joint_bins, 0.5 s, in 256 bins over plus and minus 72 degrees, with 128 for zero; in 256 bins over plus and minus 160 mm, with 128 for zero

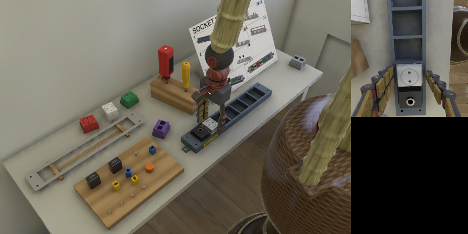R joints -29 18 40 113 0 8 103, 372 192 51, 1 0 -100, -96 -29 -1, 66. Torso joints 257. Base. Camera -268 649 879, 62 -31 -72, -44 -90 0

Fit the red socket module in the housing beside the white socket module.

128 124 126 131 131 131 125 128 128 128 128 128
